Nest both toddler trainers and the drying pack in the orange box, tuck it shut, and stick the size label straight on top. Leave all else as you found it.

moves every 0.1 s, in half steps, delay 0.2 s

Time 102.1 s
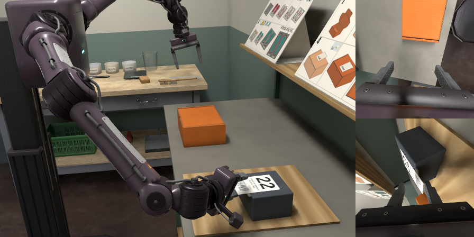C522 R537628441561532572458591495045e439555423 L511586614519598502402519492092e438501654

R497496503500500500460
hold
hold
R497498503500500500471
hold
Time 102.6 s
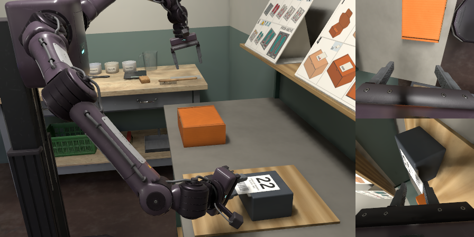C522 R537628441561532572458591495029e439554423 L511586614519598502402519492092e438501654

hold
hold
hold
R499494501
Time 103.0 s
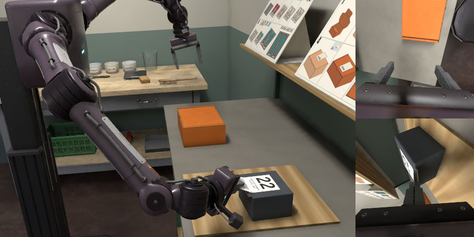C522 R537628441561532573458590495000e439554423 L511586614519598502402519492092e438501654

R501486501499500504500
R503476503499500507500
R506470503499500507500
R508470503499500510500
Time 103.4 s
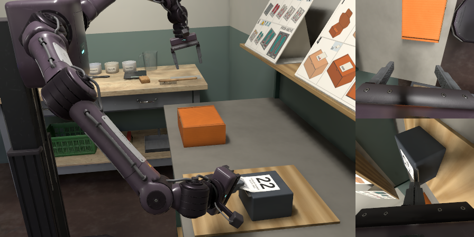C522 R537627441560534573456590495000e439553422 L511586614519598502402519492092e438501654

R511464503499500510500
R516458504500500508500
R514452503499500507500
R510448504499500504500
